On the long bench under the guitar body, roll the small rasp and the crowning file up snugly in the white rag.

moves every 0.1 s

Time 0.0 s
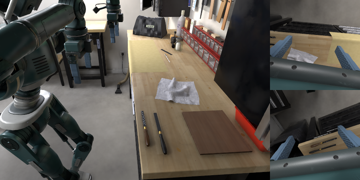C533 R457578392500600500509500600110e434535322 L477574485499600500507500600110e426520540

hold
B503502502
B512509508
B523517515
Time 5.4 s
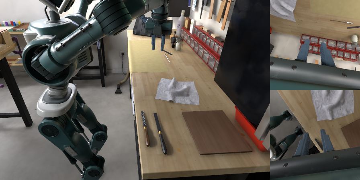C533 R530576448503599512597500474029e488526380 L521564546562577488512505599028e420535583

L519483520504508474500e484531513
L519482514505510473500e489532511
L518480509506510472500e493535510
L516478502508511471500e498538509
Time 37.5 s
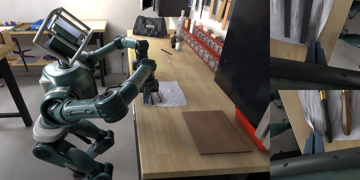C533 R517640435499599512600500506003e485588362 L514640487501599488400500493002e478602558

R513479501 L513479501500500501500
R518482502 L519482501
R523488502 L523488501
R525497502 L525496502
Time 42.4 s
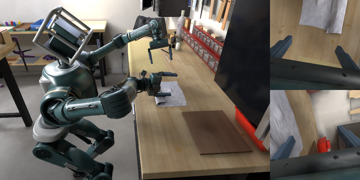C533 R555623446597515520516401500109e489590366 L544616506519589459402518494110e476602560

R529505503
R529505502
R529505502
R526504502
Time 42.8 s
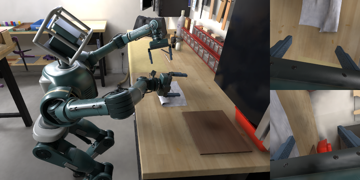C533 R567624447597516520516401501108e491593369 L544616506519589459402518494110e476602560

R520504502
R513503501
hold
hold
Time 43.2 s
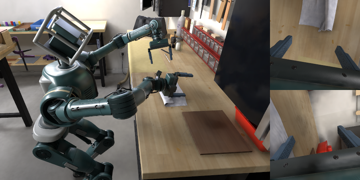C533 R573624447597516520516401501109e493594371 L544616506518589459402517494110e476602560

hold
R495494500500499499500
R488488499
R477487498
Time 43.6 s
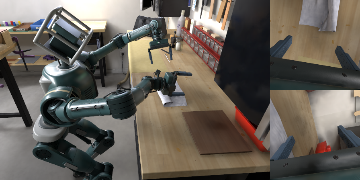C533 R571622447597516521516401501110e492593369 L544616506518589459402517494110e476602560

R469492497500500499500
R474501498
R485506499e498498498
R494506500
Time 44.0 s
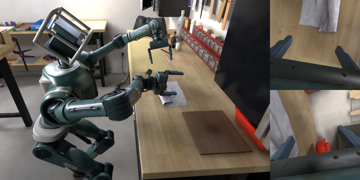C533 R560621446597515521515401501110e489591366 L544616506518589459402517494110e476602560

hold
hold
hold
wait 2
R500502500
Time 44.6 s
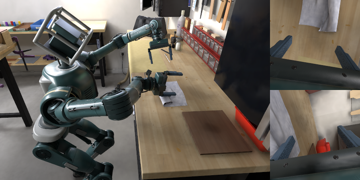C533 R560622447597515521515401501109e489591366 L544616506518589459402517494110e476602560

R501503500
R506503500
R513504501
R521505502
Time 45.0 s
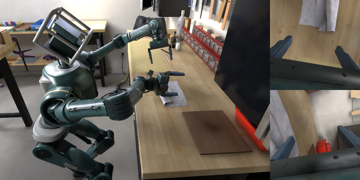C533 R563622447597515521515401501109e490592367 L544616506518589459402518494110e476602560

R526504502
R529505502
R530504502
R529504502
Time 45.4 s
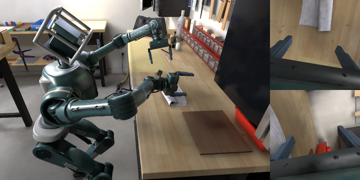C533 R576624448597516521516401501109e493595371 L544616506518589459402518494110e476602560

R528504502
R523503502
R516502501
R508502500
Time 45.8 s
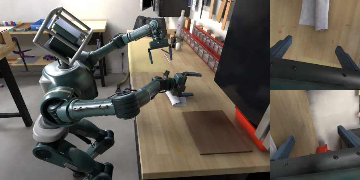C533 R584624448597516521516401501109e495598374 L544616506518589459402517494110e476602560

hold
R501501500
hold
R500500500500500500500
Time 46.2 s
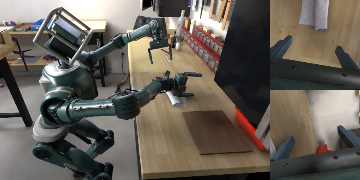C533 R585625448597516521516401501109e496598375 L544616506518589459402517494110e476602560

R495494499
R488487499
R476486498
R465490497
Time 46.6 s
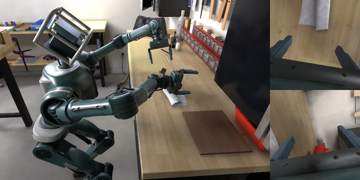C533 R577620448597516521516401501110e494595372 L544616506518589459402517494110e476602560

R469498497
R480505498e496498494
R490506499e499500498
Re500500499
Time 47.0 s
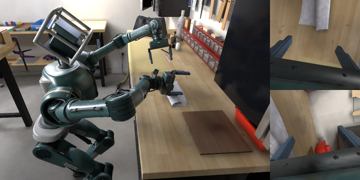C533 R569621447597515521516401501110e491594368 L544616506518589459402517494110e476602560

R500500500
hold
hold
hold
